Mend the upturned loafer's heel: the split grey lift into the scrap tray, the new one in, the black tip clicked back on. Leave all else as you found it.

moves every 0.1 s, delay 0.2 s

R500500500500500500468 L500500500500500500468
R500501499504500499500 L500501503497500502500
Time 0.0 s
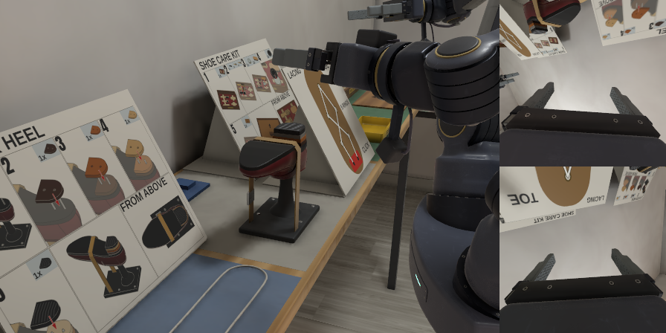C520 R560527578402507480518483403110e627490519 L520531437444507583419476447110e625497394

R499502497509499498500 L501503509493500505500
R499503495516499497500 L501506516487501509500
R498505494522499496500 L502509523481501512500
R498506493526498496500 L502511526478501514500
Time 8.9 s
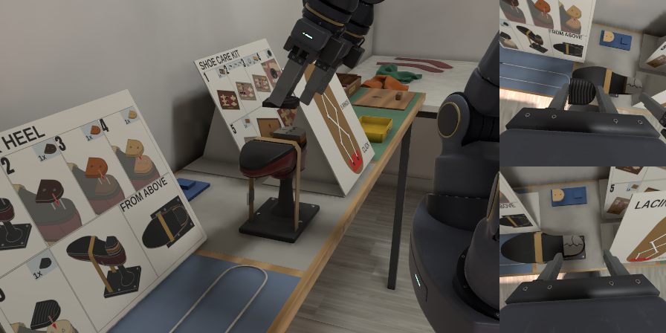C520 R526562509460590518540499592078e624495486 L511548461457589513529500596052e601489409

R493510502 L497495475499498500500
R497505502 L499498488
hold
R500501501 L501499500
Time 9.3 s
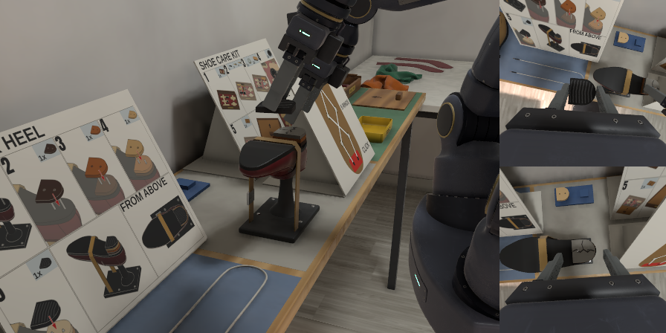C520 R521568508460590518540500592078e619494485 L509547447458590511526500597052e600490400

hold
hold
hold
hold
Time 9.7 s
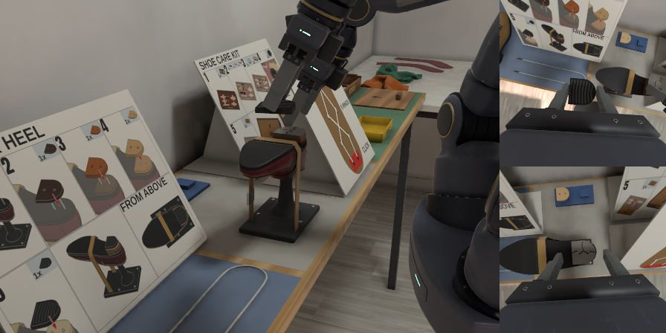C520 R521569508459590517540500592078e619494485 L508546447457590511526500597052e600490400

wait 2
R502499501 L501499501
hold
R501500501
L501499501
hold
R501500501500500500490
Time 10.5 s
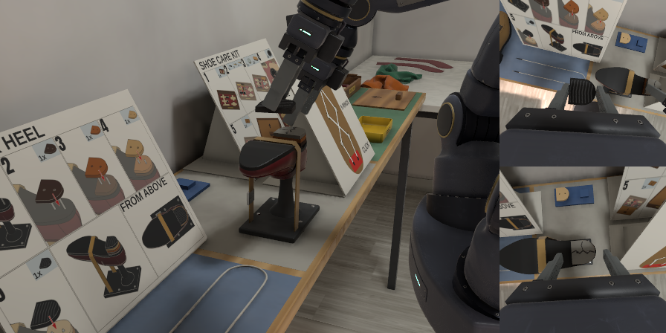C520 R521569509459590517540500592078e619494485 L508546447457590511526500597052e600490400

R498504502
R494509504
R494512504
R495511503
R498510502
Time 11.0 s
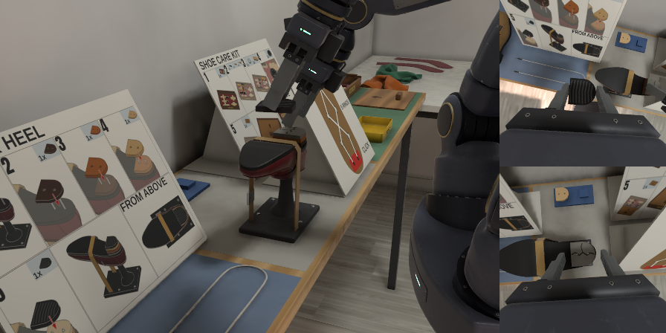C520 R520571510460590518540500592068e616494485 L508546448457590511526500597052e600490401

R499508501
hold
R501501500
hold
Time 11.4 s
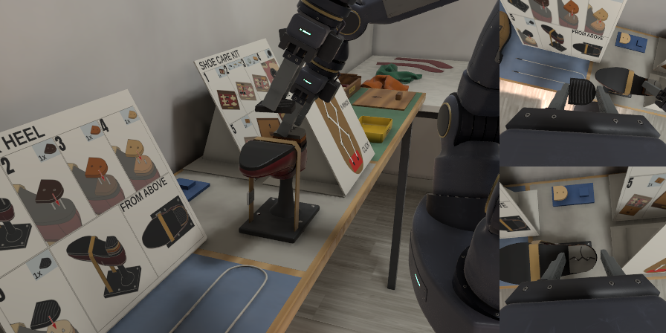C520 R518575510460590518540500592068e613494485 L508546448457590511526500597052e600490401

R501500500500500500460
R501499500500500500460
R501499500500500500460
R501499501500500500460
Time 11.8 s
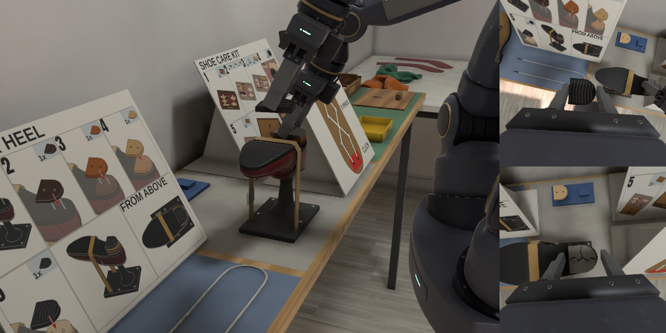C520 R518576510460590518540500592066e613494485 L508546448457590511526500597052e600490401

R501500501500500500460
R501500500500500500490
R501500500500500500490
R501500500500500500490
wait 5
R501490500
R501480501
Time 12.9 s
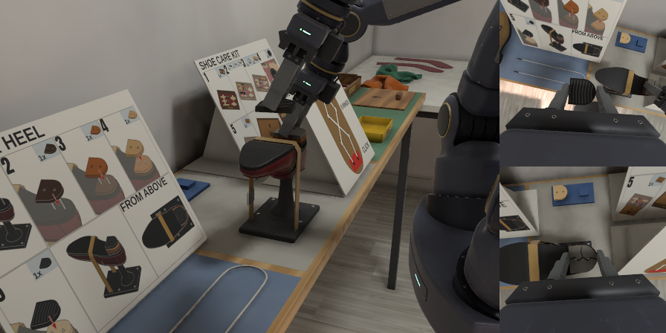C520 R518575510460590518540500592053e613494485 L508546448457590511526500597052e600490401

R504475504
R509476508500501500500
R518479519
R528484529500502500500
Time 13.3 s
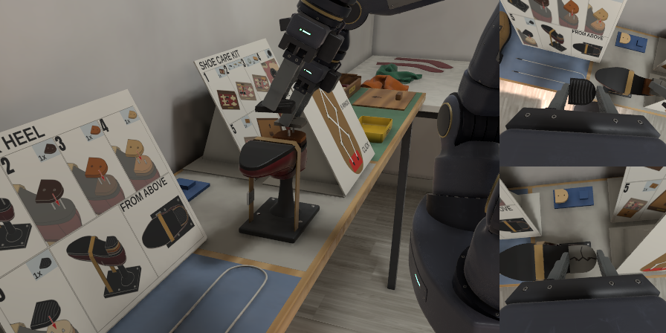C520 R519568511460590517540500592053e618494487 L508546447458590511526500597052e600490401

R535490537500503500500
R538492542501503500500e530505508
R538495544501503500500e526506505
R538497545501503500500e522506503
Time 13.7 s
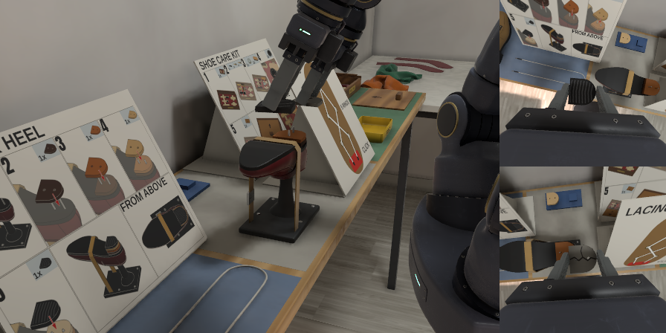C520 R531562523460590518542501591053e630494493 L509546448458590511526500597052e600490400

R535499545501503500500e517505503
R534500547501503499500e512504503
R533502547500503499500e507502504
R533503549500503500500e503499506
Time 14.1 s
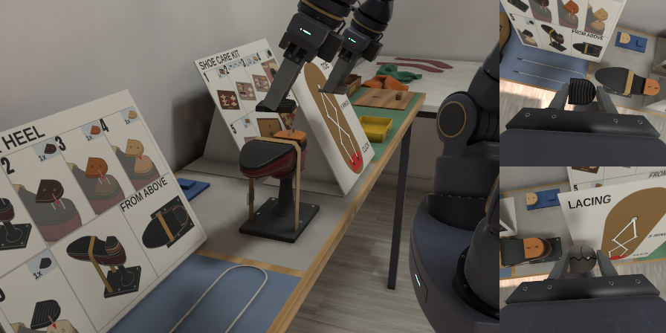C520 R546561542460590520546500589053e638496495 L509546448458590511526500597052e600490401

R531505549501503500500
R530507550501504500500
R527508550
R526509551501503499500
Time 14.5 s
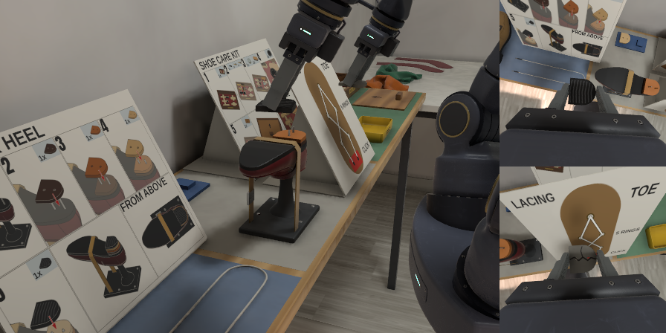C520 R559563562461590521549501587053e639495500 L509546448457590511526500597052e600490400

R525511552501503499500
R524513552501504500500
R522515552501503500500
R521515552501503500500
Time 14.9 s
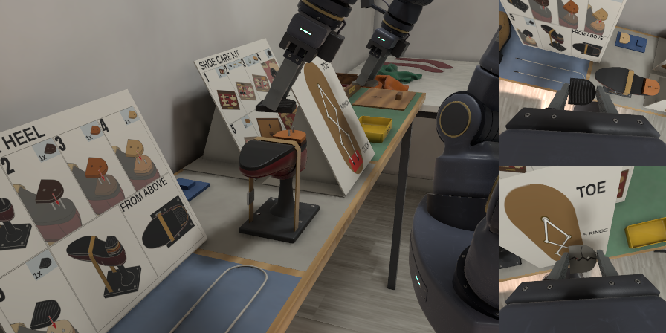C520 R569567583463590522552501585053e634492511 L509546448457590511526500597052e600490400

R519516552501503500500
R518518552501503500500
R516521552501503500500
R515522551501503500500
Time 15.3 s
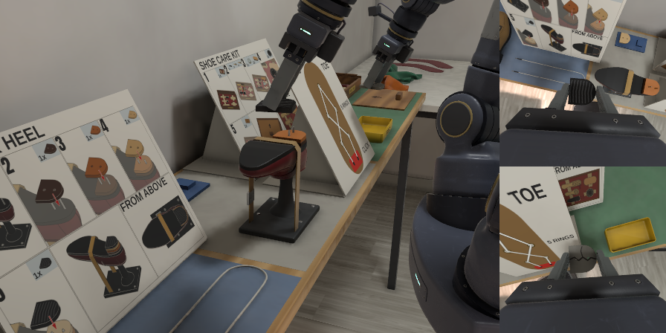C520 R578574604463590524556501583053e626491527 L509546448457590511526500597052e600490400

R514523551501503500500
R512524551502503500500
R511525548502503500500
R510525544
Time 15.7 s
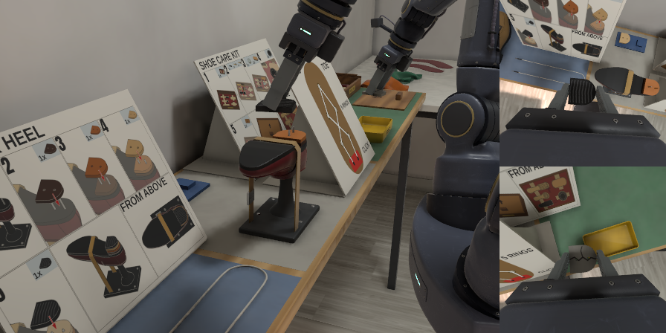C520 R584584625464590525559501581053e613494545 L509546448457590511526500597052e600490400

R507519534501502500500e484519534
R505513524
R503505512
R501501503
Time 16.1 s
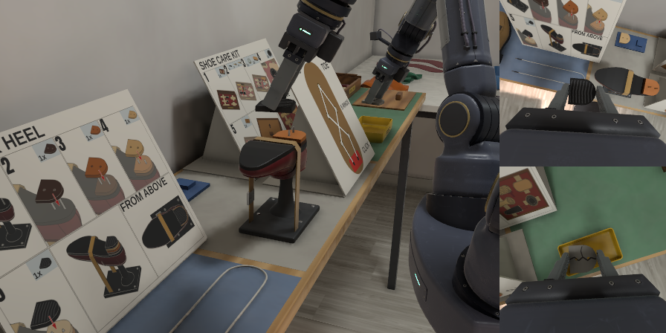C520 R587593642466590527561500579053e604501560 L508546448457590511526500597052e600490401

hold
hold
hold
hold
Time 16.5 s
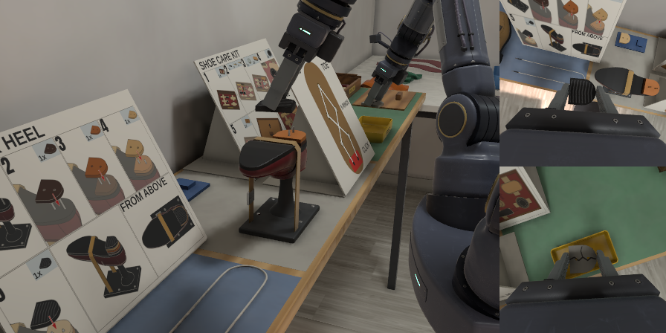C520 R587594644466590527561499579053e604501561 L509546448457590511526500597052e600490401

hold
hold
R500498498
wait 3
R500509500
R499520501500500501500
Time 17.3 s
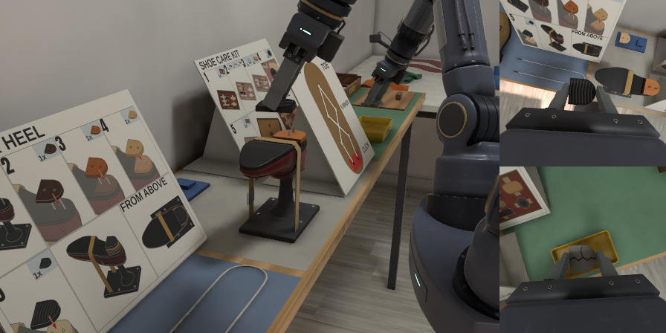C520 R587594644466590527561499579053e604501560 L509546448457590511526501597052e600490401

R499533501
R499538501
R500534499
R500525499
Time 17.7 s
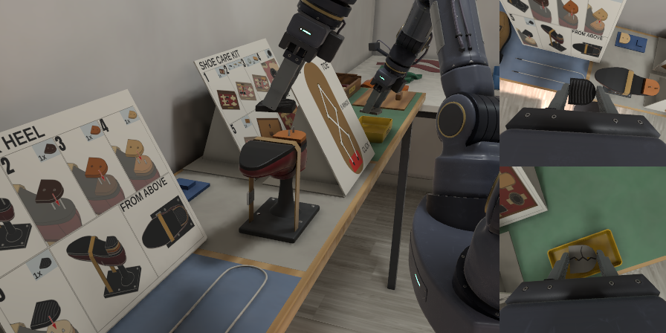C520 R587604644465590527561500579053e602506567 L509546448457590511526500597052e600490400

R501517499
R501512499500500500510
R501506499500500500509
hold
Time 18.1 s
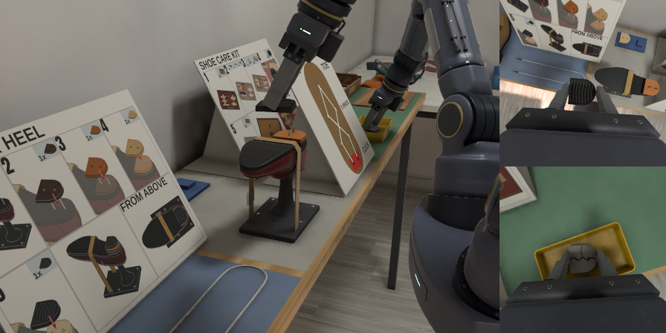C520 R587614644465590527561500579053e601510571 L509546448457590511526500597052e600490401

hold
hold
hold
hold
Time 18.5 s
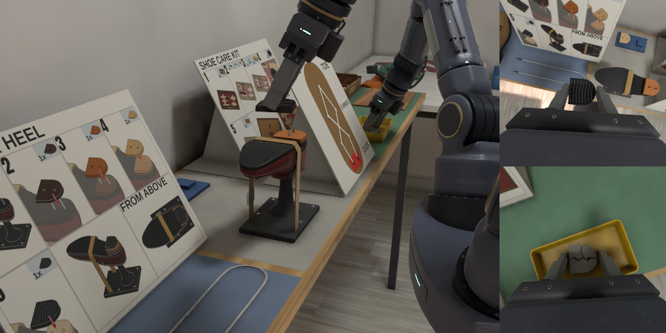C520 R587616644465590527561500579062e601510571 L509546448457590511526501597052e600490401

hold
R500488499
R500475498500500500516
R500462498
R499455497
R496450495
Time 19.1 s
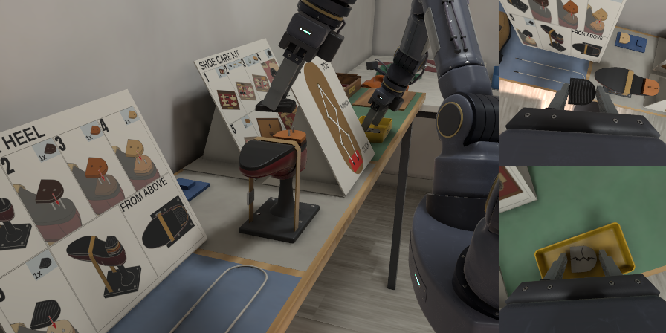C520 R586609644465590527561500579062e602506567 L509546448457590511526501597052e600490401

R494446491
R491445488500499500500
R489446486
R485447484
